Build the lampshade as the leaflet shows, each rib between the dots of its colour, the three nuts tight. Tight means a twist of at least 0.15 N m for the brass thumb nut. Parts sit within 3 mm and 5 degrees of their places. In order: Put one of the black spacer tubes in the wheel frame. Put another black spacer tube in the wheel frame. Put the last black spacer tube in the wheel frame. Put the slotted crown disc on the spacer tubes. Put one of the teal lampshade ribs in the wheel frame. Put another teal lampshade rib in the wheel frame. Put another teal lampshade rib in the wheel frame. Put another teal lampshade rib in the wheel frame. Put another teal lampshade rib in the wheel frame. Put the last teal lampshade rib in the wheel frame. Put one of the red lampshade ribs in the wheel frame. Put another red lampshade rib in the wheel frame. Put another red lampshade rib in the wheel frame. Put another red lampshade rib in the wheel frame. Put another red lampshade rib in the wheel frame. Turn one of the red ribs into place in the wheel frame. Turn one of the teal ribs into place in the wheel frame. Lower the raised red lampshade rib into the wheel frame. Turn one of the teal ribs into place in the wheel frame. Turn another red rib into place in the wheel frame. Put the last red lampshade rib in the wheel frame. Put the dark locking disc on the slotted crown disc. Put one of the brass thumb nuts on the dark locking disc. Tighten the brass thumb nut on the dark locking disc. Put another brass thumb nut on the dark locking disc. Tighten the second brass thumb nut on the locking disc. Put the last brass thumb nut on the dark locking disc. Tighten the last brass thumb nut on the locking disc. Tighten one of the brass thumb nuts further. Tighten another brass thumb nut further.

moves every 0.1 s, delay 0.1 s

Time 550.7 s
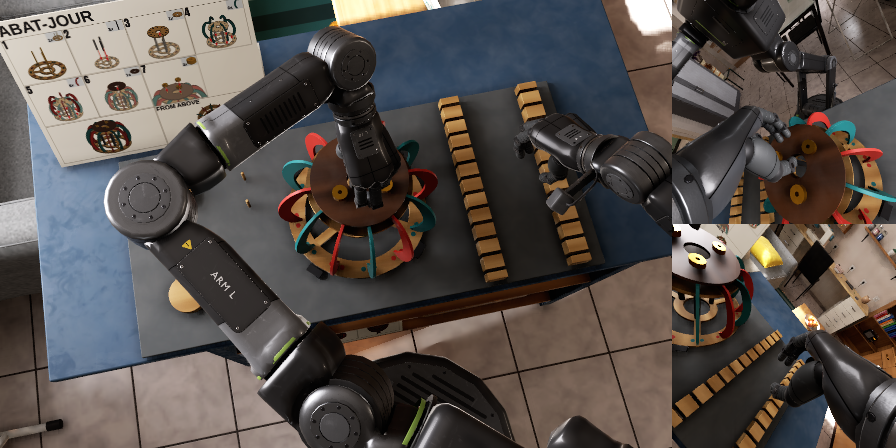C575 R580738339500600500448500586036t515522624i523572625m506572625r490540566l479539560e643689258 L512732330499600500454500589033t515477624i523429625m506429625r490460566l479461560e447682304

L524503503501479499500t500501500
L520506502501483499500
L511504500500490499500
hold
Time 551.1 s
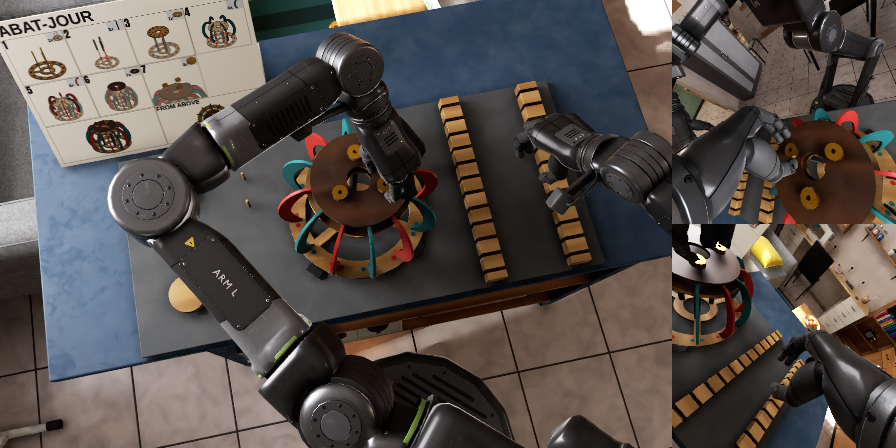C575 R580738339500600500448500586036t515522624i523572625m506572625r490540566l479539560e643689258 L520734331500600500435500576034t515477624i523429625m506429625r490460566l479461560e447682305

hold
L500499498501500500500
hold
hold
